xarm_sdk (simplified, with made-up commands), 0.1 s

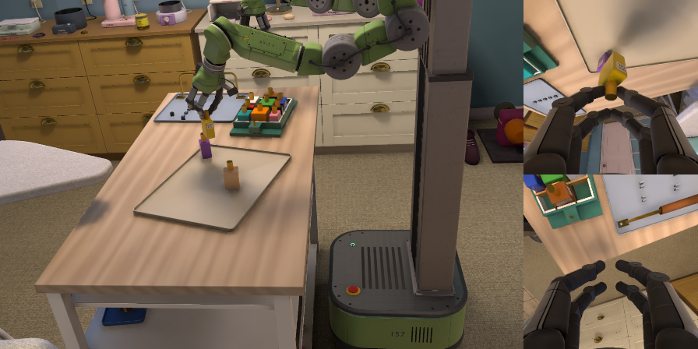R 483 -401 206, -1 0 -100, 94 -34 -1, 14, tips 18 -15 146, 18 15 147, -18 15 146, -18 -15 146. L 564 146 167, 41 -21 -89, 46 89 0, 11, tips 18 13 146, 18 -14 146, -18 -6 143, -18 6 142. Base. Camera 136 1559 768, 17 -85 -49, -99 -14 -9
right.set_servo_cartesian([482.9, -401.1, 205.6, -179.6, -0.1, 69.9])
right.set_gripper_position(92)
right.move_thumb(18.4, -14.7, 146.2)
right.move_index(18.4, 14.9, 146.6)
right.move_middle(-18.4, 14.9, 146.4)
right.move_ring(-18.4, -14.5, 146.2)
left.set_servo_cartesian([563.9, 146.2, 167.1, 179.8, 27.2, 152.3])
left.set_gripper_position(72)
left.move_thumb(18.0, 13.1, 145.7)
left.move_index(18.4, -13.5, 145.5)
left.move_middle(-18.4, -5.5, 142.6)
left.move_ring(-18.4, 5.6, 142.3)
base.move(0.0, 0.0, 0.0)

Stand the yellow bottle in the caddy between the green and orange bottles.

right.set_servo_cartesian([482.7, -401.4, 205.6, -179.7, -0.2, 69.9])
right.move_thumb(18.3, -14.4, 146.4)
right.move_index(18.4, 15.0, 146.9)
right.move_middle(-18.4, 14.5, 146.5)
right.move_ring(-18.4, -14.6, 146.2)
left.set_servo_cartesian([556.5, 90.6, 180.9, 180.1, 27.1, 162.9])
left.set_gripper_position(0)
left.move_thumb(18.0, -1.2, 139.1)
left.move_index(18.4, 8.2, 135.6)
left.move_middle(-18.4, 6.2, 136.7)
left.move_ring(-18.4, -6.2, 136.6)
